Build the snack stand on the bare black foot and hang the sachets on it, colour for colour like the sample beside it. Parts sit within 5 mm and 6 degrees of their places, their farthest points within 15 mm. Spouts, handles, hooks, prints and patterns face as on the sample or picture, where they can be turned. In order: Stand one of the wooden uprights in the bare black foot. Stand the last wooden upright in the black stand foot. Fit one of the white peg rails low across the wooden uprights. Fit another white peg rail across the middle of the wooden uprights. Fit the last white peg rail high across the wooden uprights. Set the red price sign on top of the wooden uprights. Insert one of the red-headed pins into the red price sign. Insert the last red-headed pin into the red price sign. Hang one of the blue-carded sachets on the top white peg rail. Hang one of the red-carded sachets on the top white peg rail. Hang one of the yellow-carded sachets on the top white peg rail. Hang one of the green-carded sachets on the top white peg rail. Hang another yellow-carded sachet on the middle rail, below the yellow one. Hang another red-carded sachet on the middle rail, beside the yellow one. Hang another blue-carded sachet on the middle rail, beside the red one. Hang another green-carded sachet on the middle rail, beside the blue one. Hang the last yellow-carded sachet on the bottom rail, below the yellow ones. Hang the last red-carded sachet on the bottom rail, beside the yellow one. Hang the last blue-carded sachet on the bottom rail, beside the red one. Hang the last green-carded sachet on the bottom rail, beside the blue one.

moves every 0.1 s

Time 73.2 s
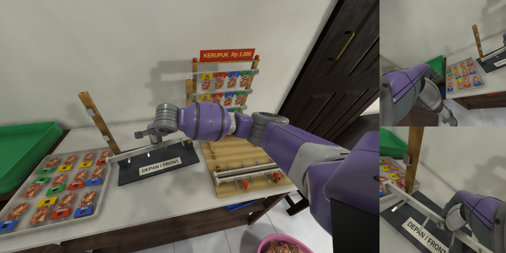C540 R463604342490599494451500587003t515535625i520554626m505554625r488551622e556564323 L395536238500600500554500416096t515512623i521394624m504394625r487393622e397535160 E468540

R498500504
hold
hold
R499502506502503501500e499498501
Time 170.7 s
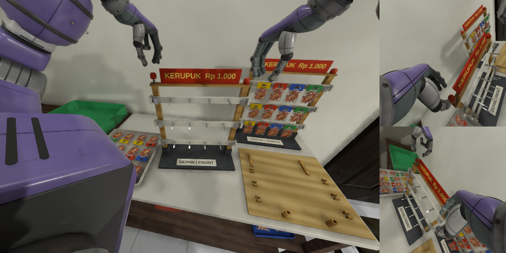C538 R551527342500600500452500588030t515524624i521569625m503569625r488570621e574513257 L468523367500600500448500415032t515477624i524430625m506430626r490460566e409524314 E542538

L500500500
hold
hold
L500508499
L500515499
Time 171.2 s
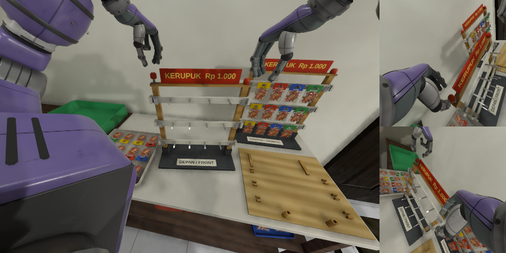C538 R551527342500600500452500588030t515524624i521569625m503569625r488570621e574513257 L468524367500600500448500414032t515477624i524430625m506430626r490460566e409524314 E542538

L500519499
L500520500
L500517500
L500513500
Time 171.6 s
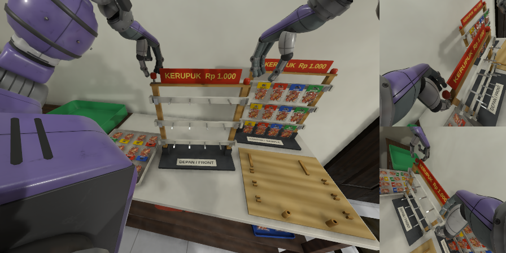C538 R551527342500600500452500588030t515524624i521569625m503569625r488570621e574513257 L468532367500600500448500414032t515477624i524430625m506430626r490460566e407530313 E542538

L500507500
hold
hold
Lt500498500i500503500m500504500
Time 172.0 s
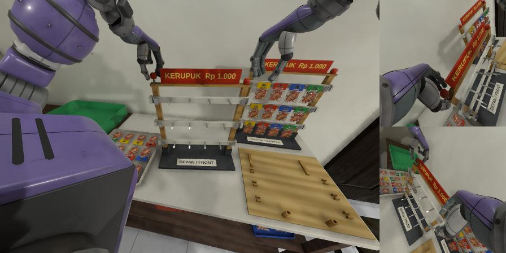C538 R551527342500600500452500588030t515524624i521569625m503569625r488570621e574513257 L468534367500600500448500414032t515477624i524430625m506430626r490460566e406531312 E542538

Lt500495500i500505500m500506500
Li500505500
Lt500496500i500506500m500506500
Lt500496500i500506500m500506500
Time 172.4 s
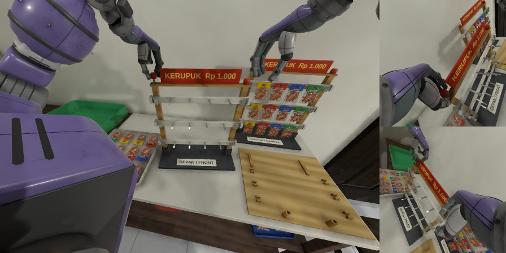C538 R551527342500600500452500588030t515524624i521569625m503569625r488570621e574513257 L468534367500600500448500414020t515472624i524437626m506437626r490460566e406531312 E542538

Lt500496500i500506500m500506500
Lt500496500i499506500m500506499
Lt500495499i499503499m500503498
Lt501483495i498507497m500507496r500500498
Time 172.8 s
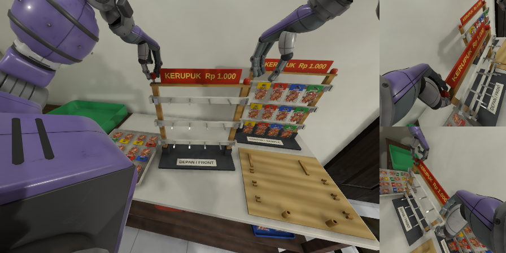C538 R551527342500600500452500588030t515524624i521569625m503569625r488570621e574513257 L468534367500600500448500414016t515471625i524440626m506441626r490460566e406531312 E542538

Lt503472489i498512495m499511494r500500497
Lt503471488i498513495m499513494
Lt503471488i497515494m499515493r500500497
Lr500500497
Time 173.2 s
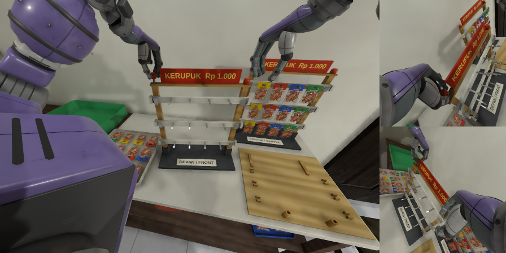C538 R551527342500600500452500588030t515524624i521569625m503569625r488570621e574513257 L468534367500600500448500414012t516468624i524440626m505441625r490460562e406531312 E542538

Lt502473489i497516494
Lr500500497
hold
L500502500i496516494r500499497
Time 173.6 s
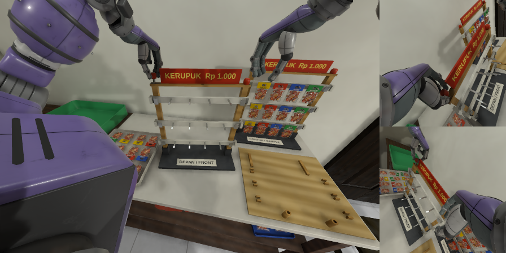C538 R551527342500600500452500588030t515524624i521569625m503569625r488570621e574513257 L468534367500600500448500414011t516468624i525440625m505442625r490460559e406531312 E542538

L500505501
L500507501
L500508501m501513494r500499499
L500508502
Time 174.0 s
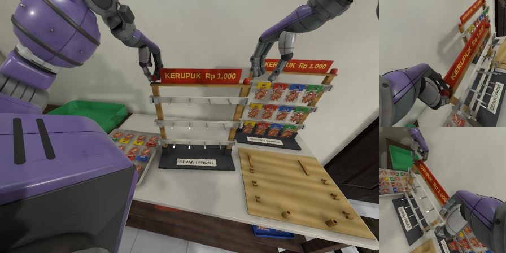C538 R551527342500600500452500588030t515524624i521569625m503569625r488570621e574513257 L468537367500600500448500414012t515468624i525440626m506442625r490459557e406532312 E542538

L500507502499500499500
L500507501r500499499
L500507501500500500500
hold
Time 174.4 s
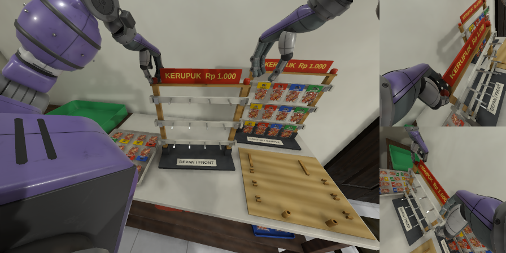C538 R551527342500600500452500588030t515524624i521569625m503569625r488570621e574513257 L468538368501600500448500414012t515468624i525441626m506442625r490457556e405533312 E542538

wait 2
Lt502479492i497512495m499510495
L500503501t500493498i499504499m500504499
L500502501t500501500i500499500m500499500
Lt500501500i500498500
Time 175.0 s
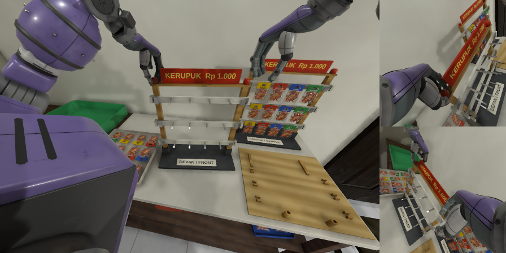C538 R551527342500600500452500588030t515524624i521569625m503569625r488570621e574513257 L468538368501600500448500414015t515470624i526440625m506441626r490457556e405533312 E542538

L500501500t500501500i500497500m500498500
L500500500t500501500i500497500m500498500
L500494500t500505500i500492501m500492500r500501502
L500487500t500508500i500490500m500489499r500501505
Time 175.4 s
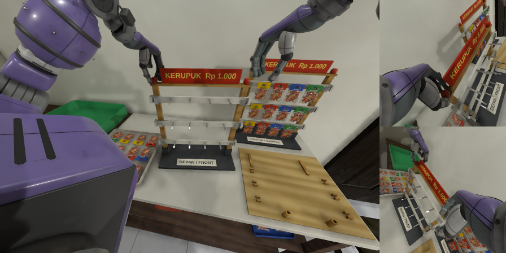C538 R551527342500600500452500588030t515524624i521569625m503569625r488570621e574513257 L468537368501600500448500415024t515473624i525434626m506435626r490458557e406533312 E542538

L500480500t500505500i499493500m500493500r500502506
L500476499500500499500t500501500i498498500r500502506
L501479499r500501505
L500486500
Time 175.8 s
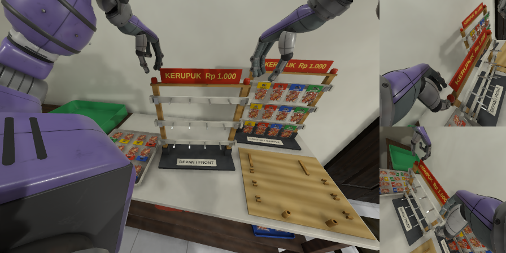C538 R551527342500600500452500588030t515524624i521569625m503569625r488570621e574513257 L468528368501600500448500415031t515476624i524430626m506430626r490460564e407527313 E542538

L500493500r500500502
Lr500500501
hold
hold
R508504494501500500500 L494508505499503501500t500505501i500495500m500495500
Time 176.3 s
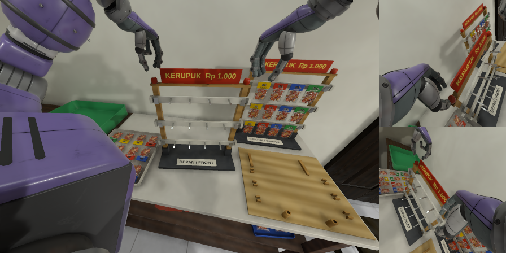C538 R551527342500600500452500588030t515524624i521569625m503569625r488570621e574513257 L468527368501600500448500415031t515476624i524430626m506430626r490460566e408526314 E542538

R518508487503501501500 L488516510497507502500t500511501i500489500m500489500
R530513480504502502500 L483527514495512503500t500512500i500488500m500488500
R539516473505503502500 L478537516494516504500
R543518470506503503500 L477546513494518504500
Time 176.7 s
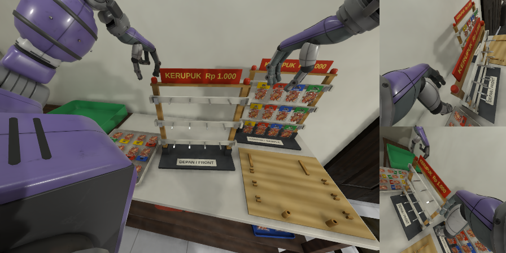C538 R562532334498600506454494589030t515524624i521569625m503569625r488570621e589521248 L460538373497600493435493424054t515487625i524419626m506418626r490460566e407530313 E542538

R543517470506503503500e538525457 L479550508494518503500
R544518469506503503500 L480553505494518502500
R545518468506503503500 L481554502494519500500e493513494
R544519469506503503500 L482554499495519499500
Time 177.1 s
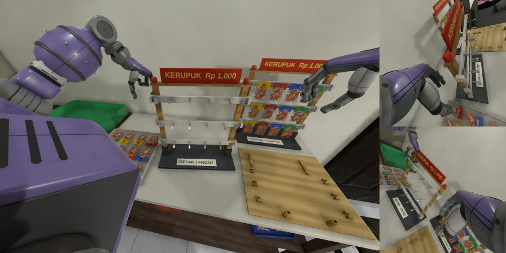C538 R581539321494599516459484590030t515524624i521569625m503569625r488570621e603532230 L452560375491599486417485446056t515489624i524418626m506417626r490460566e404537311 E542538

R544519470506503502500 L484554498496518499500
R544519470505503502500 L485555496496518498500
R544518469505503503500 L486555495497519497500
R543518470506503503500 L486554493497519496500
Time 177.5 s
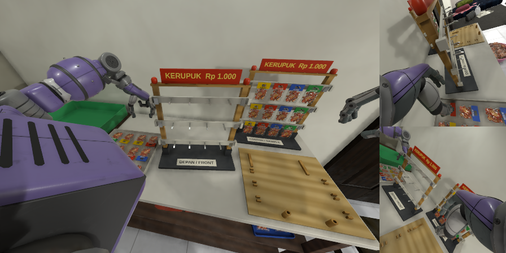C538 R600547309492597525464474590030t515524624i521569625m503569625r488570621e610542212 L445583373490598483405485471056t515489624i524418626m506417626r490460566e403541309 E542538

R544519469506503503500 L487554492498519496500
R543519469506503503500e503512464 L489553490499518495500
R543519470506503502500 L491553488499518494500
R542518471506503502500 L492552486499517494500
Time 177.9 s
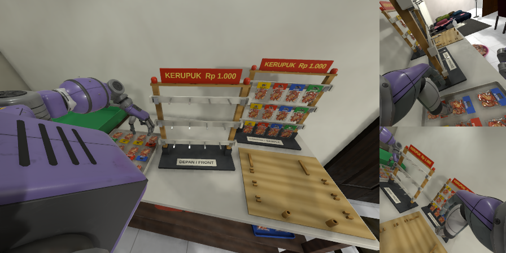C538 R618555296489593534469464588030t515524624i521569625m503569625r488570621e611548197 L441607368493598482400492498056t515489624i524418626m506417626r490460566e405540312 E542538

R539516473505503502500 L493547487500515494500e524484522
R529513480504502502500 L494537491501512495500e524494519
R519509486 L496526494501508496500
R509504493501501500500 L499512497500504497500
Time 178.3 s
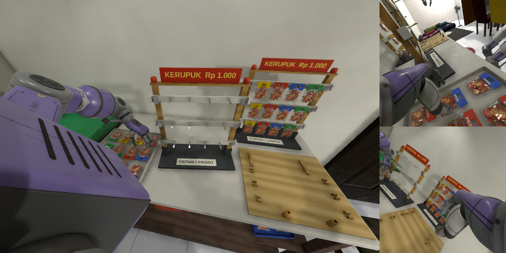C538 R631560287488591540473458586030t515524624i521569625m503569625r488570621e610552190 L438622364496599483401499516056t515489624i524418626m506417626r490460566e414535319 E542538

R503501498500501500500 L500504499
hold
hold
hold
hold
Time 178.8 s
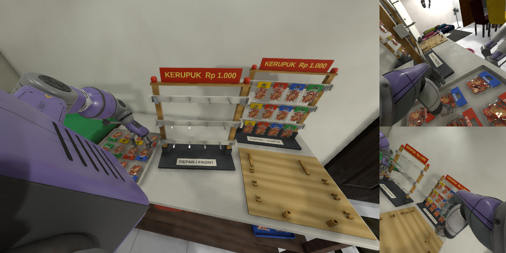C538 R632560287488591540473458587030t515524624i521569625m503569625r488570621e610552190 L438623364497599483401500517056t515489624i524418626m506417626r490460566e415536320 E542538

hold
R500500501
hold
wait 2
L500502500503500500500
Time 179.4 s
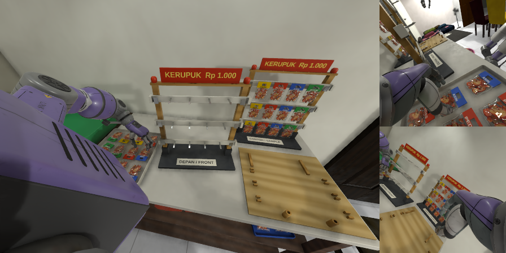C538 R632560287488591540473458587030t515524624i521569625m503569625r488570621e610552190 L438623364497599483401500517056t515489624i524418626m506417626r490460566e415536320 E542538

L500505501507500499500
L500508502511500498500
L500511502513499498500e480507483
L500512503514499497500e480509481
